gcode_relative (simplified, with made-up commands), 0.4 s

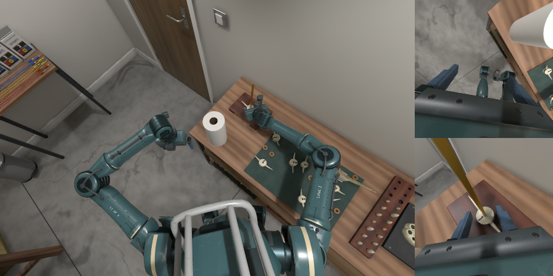R 705 -114 54, 71 23 -67, 31 -95 -1, 54. L 418 214 252, 0 0 -100, 0 -100 0, 110. Base. Camera 146 -31 1032, 36 14 -92, 3 -99 -14

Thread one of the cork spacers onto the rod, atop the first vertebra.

T1 G91 G1 X-42.2 Y-12.9 Z40.4 A0.0 B-0.1 C1.2 S53.7
